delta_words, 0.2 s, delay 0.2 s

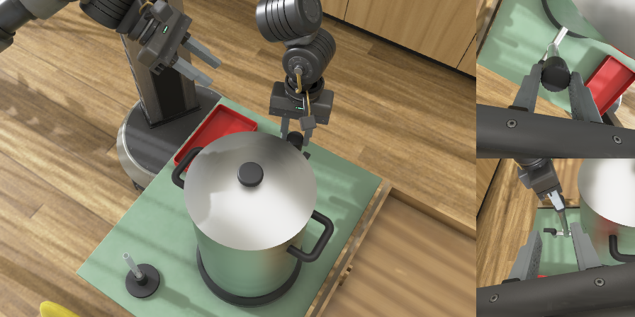R -64 676 579, 78 57 -26, -32 0 -95, 35. L 102 813 523, -3 99 -14, -97 0 23, 33. Camera 1108, -1 86 50, 100 2 0

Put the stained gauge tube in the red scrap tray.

R right 64 down 52 near 1 tipnear 1 cw 6 tipright 3 L right 13 up 40 away 1 tipnear 2 cw 1 close 9
